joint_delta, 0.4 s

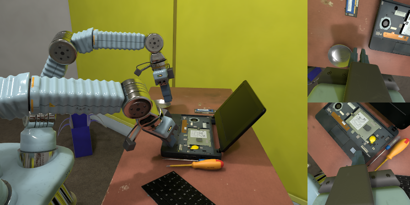R joints 5 31 27 81 -11 47 -37, 636 -53 40, 35 51 -79, 82 -58 0, 0. L joints -46 38 -66 71 18 72 -16, 610 226 71, 25 0 -97, -3 -100 -1, 12. Torso joints 245. Camera 666 -682 415, -11 92 -37, 99 12 -1

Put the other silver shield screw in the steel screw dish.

R500502499501499498501500 L589637572246553603600500
